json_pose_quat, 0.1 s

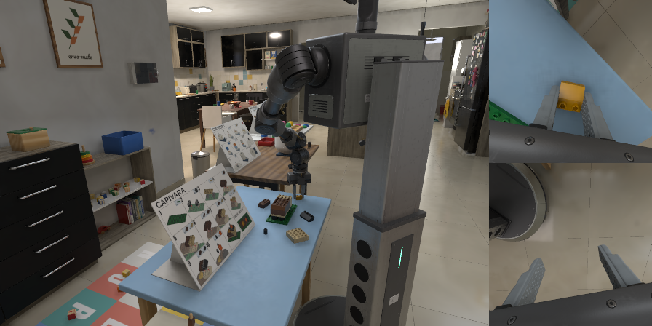R 241 -380 141, 0 0 -100, 78 -63 0, 74. L 406 -21 19, 1 0 -100, -35 -94 0, 30. Base. Camera -670 797 619, 86 -41 -30, -44 -90 -3
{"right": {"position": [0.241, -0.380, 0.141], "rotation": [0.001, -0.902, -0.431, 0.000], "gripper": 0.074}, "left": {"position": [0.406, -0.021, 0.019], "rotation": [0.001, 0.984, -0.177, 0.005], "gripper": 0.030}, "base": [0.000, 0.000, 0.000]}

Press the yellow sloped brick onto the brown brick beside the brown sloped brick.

{"right": {"position": [0.241, -0.380, 0.142]}, "left": {"position": [0.405, -0.020, 0.039], "rotation": [0.001, 0.985, -0.173, 0.004], "gripper": 0.000}}
